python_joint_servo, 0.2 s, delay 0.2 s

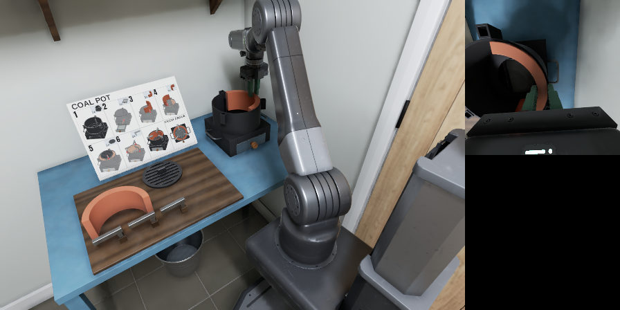R joints 23 51 53 1 76 -19, 629 -306 954, 1 1 -100, -7 -100 -1, 21. Torso joints 421. Base. Camera -175 407 1473, 63 -46 -62, -61 -79 -3
arm.servo_j([0.397, 0.884, 0.922, 0.013, 1.329, -0.329])
arm.gripper.move(0.021)
torso.move(0.421)
base.move(0.000, 0.000, 0.000)

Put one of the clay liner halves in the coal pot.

arm.servo_j([0.399, 0.885, 0.916, 0.020, 1.336, -0.333])
arm.gripper.move(0.036)
